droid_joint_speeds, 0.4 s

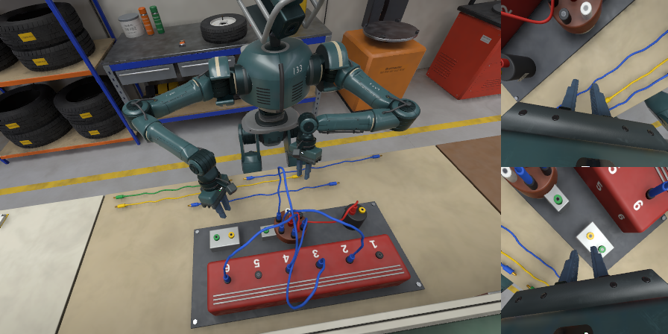R joints 95 62 -101 110 -95 67 -13, 480 -261 163, 25 14 -96, 86 -49 15, 23. L joints 81 28 -94 129 -120 89 49, 356 47 134, 31 -6 -95, -75 -62 -21, 23. Torso joints 413. Base. Camera 870 -172 832, -65 2 -76, 13 99 -8

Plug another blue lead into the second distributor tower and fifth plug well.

[0.02, 0.00, -0.17, 0.14, -0.25, 0.43, -0.12, 0.79, 0.08, -0.02, -0.14, -0.18, 0.35, 0.21, -0.54, 0.79, -0.001, 0.000, 0.000, 0.000]
